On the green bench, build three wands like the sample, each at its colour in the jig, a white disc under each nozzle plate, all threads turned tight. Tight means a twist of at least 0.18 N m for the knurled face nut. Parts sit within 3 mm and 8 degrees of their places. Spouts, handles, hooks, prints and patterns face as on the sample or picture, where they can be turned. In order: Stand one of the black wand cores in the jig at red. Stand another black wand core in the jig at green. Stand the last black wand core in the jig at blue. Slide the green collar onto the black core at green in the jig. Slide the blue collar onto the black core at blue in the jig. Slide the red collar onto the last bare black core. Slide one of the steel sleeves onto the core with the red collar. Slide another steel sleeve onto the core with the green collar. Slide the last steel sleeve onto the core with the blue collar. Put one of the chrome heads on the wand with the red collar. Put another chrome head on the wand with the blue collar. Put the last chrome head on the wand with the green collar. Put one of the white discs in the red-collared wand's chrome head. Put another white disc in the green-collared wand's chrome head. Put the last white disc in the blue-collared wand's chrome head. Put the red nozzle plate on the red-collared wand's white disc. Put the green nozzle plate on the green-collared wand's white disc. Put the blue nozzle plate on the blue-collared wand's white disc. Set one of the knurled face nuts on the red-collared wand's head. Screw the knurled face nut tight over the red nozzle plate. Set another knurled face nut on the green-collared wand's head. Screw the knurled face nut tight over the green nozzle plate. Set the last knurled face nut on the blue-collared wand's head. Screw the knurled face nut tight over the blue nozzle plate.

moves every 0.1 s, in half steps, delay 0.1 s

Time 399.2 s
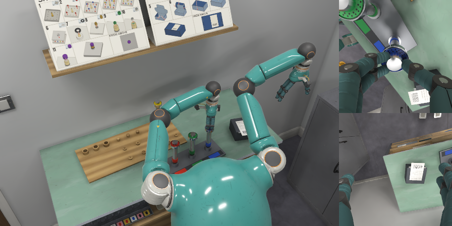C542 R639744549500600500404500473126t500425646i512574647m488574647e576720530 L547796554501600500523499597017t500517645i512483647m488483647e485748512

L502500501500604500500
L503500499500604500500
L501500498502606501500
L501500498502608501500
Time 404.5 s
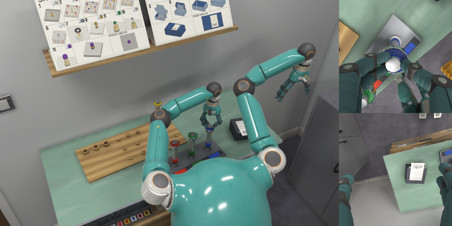C542 R639744549500600500404500473126t500425646i512574647m488574647e576720530 L548797554501600501591500459015t500515645i512484646m488482647e486749512

L501500498500540500500
L501500498500542500500
L500500500500542500500t500474486i500521491m500523490
L498500499500540500500t500471484i500523489m500525488
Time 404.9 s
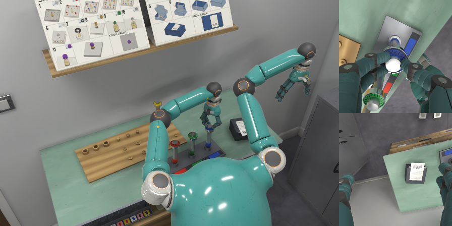C542 R639744549500600500404500473126t500425646i512574647m488574647e576720530 L548797553501600501579500439015t500515645i512484646m488482646e486749512

L498500499500530500500t500470483i500524489m500527488
L498500499500520500500
L500500500500516500500
L500500500500496500500
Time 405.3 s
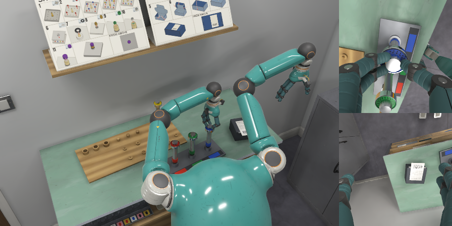C542 R639744549500600500404500473126t500425646i512574647m488574647e576720530 L548797553501600501560500420015t500515645i512485646m488482646e485749512

hold
hold
hold
hold
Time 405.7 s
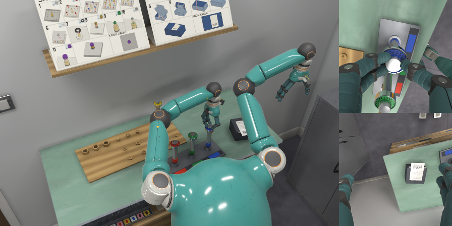C542 R639744549500600500404500473126t500425646i512574647m488574647e576720530 L548797553501600501562500422014t500515645i512485646m488482646e485749512

L500500500500498500500t500481491i500514494m500517493
Lt500497499i500503499m500503499
L500498500500498500500t500501500i500499500m500499500
L498492499500500500500t500502500i500498500m500498500
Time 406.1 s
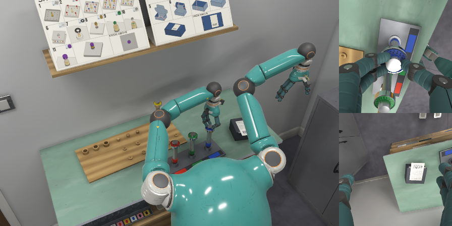C542 R639744549500600500404500473126t500425646i512574647m488574647e576720530 L548797553501600501563500423016t500516645i512484646m488482646e485749512

L488474498500502500500t500502500i500497500m500496500
L477456494500504500500t500506500i500494500m500494500
L450448486t500515500i500486500m500486500
L425450479i500487500m500489500
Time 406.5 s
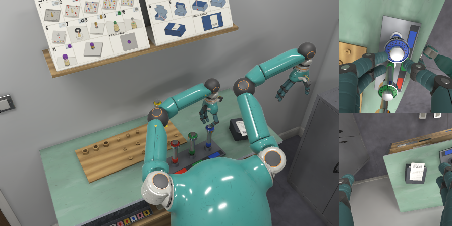C542 R639744549500600500404500473126t500425646i512574647m488574647e576720530 L546791553501600501563500422024t500520645i512481646m488478647e483747512

L409456476e413464481
L407466475499500502500i500495500e413464475
L419484477
L440502483497500501500t500501500
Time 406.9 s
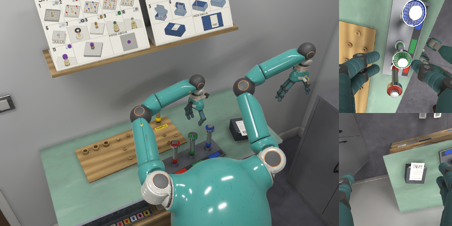C542 R639744549500600500404500473126t500425646i512574647m488574647e576720530 L527782548501600501562501422049t500533645i512468646m488467647e465740508

L467504490
hold
L500500500
hold
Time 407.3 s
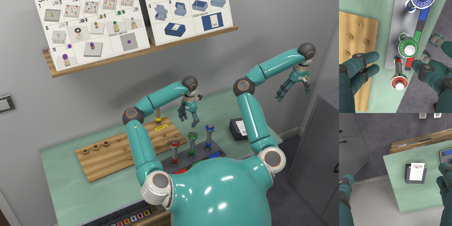C542 R639744549500600500404500473126t500425646i512574647m488574647e576720530 L519782545500600500562500422050t500534645i512467646m488467647e457740506

hold
hold
hold
hold
